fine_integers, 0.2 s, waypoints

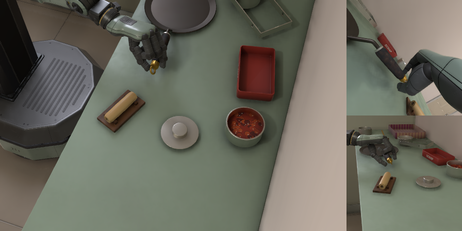R 657 -184 50, 52 -38 -77, 84 8 53, 19, tips 20 29 148, 20 83 150, 8 53 88, -13 48 79. Camera 1009 -949 1122, -19 49 -85, 93 36 0
65671,-18421,5006,17582,17065,1546,1929,1960,2935,14817,2035,8286,14989,803,5262,8785,-1314,4826,7928

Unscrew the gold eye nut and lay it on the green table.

65712,-18395,5039,18129,18485,-487,1936,1970,2911,14819,2062,8178,14981,804,5277,8921,-1318,4841,7981
